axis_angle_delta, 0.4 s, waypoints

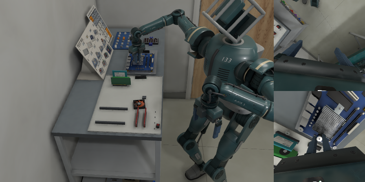R 253 -594 941, 0 0 -100, -98 -17 0, 19. L 413 262 1114, 0 0 -100, 0 100 0, 110. Base. Camera 1015 811 1916, -37 -70 -62, -87 50 -4

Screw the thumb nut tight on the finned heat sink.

right position: 0.0 0.2 0.1; rotation: 0.00 0.00 -1.00 56.2; gripper: 0.9
left position: 0.0 0.0 0.0
base: 0.0 0.0 0.0
